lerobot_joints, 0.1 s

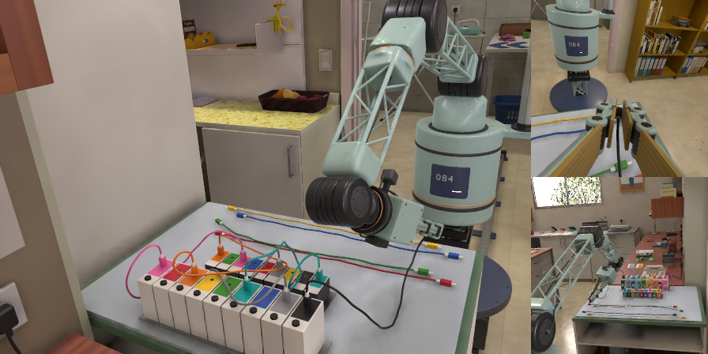R joints 4 66 61 17 111 14, 772 40 97, -80 33 -50, 37 93 2, 10. Torso joints 49. Base. Camera 1692 170 597, -80 -47 -38, -48 87 -7
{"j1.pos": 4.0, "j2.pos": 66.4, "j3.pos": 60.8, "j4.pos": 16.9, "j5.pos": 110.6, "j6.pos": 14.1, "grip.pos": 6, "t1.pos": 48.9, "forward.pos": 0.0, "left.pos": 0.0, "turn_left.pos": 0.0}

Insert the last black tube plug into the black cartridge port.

{"j1.pos": 3.6, "j2.pos": 59.9, "j3.pos": 65.5, "j4.pos": 14.0, "j5.pos": 103.7, "j6.pos": 11.7, "grip.pos": 0, "t1.pos": 48.9, "forward.pos": 0.0, "left.pos": 0.0, "turn_left.pos": 0.0}
